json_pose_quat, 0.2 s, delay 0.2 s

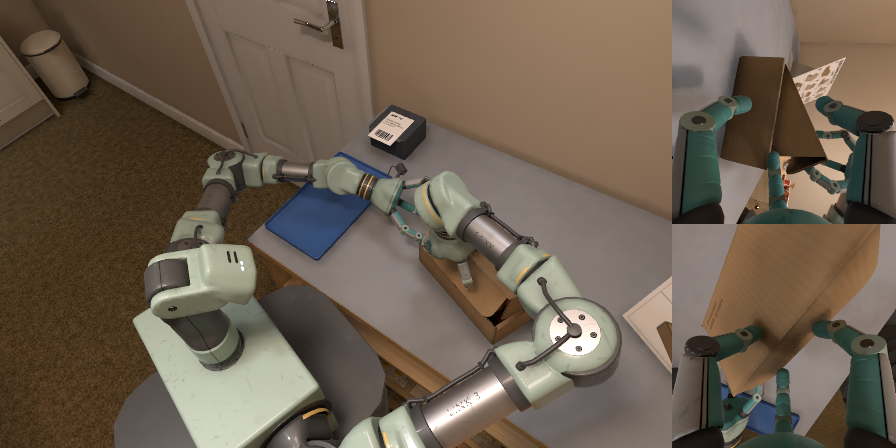R 483 -33 148, 25 -1 -97, -97 2 -25, 69, tips 0 -37 146, 40 21 146, -40 21 147. L 551 109 98, 47 -85 -24, 55 7 83, 89, tips 0 48 146, 42 -25 147, -42 -42 145. Base. Camera 62 -367 978, 27 55 -79, 79 -59 -14
{"right": {"position": [0.483, -0.033, 0.148], "rotation": [0.086, -0.694, 0.709, -0.089], "gripper": 0.069, "thumb": [0.000, -0.037, 0.146], "index": [0.040, 0.021, 0.146], "middle": [-0.040, 0.021, 0.147]}, "left": {"position": [0.551, 0.109, 0.098], "rotation": [0.618, 0.681, 0.392, -0.014], "gripper": 0.089, "thumb": [0.000, 0.048, 0.146], "index": [0.042, -0.025, 0.147], "middle": [-0.042, -0.042, 0.145]}, "base": [0.000, 0.000, 0.000]}

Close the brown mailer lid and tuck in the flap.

{"right": {"position": [0.483, -0.034, 0.147], "rotation": [0.086, -0.695, 0.708, -0.088], "gripper": 0.075, "thumb": [0.000, -0.045, 0.146], "index": [0.041, 0.019, 0.146], "middle": [-0.040, 0.023, 0.146]}, "left": {"position": [0.571, 0.105, 0.078], "rotation": [0.616, 0.684, 0.390, -0.005], "gripper": 0.069, "index": [0.043, -0.025, 0.146], "middle": [-0.025, -0.036, 0.144]}}
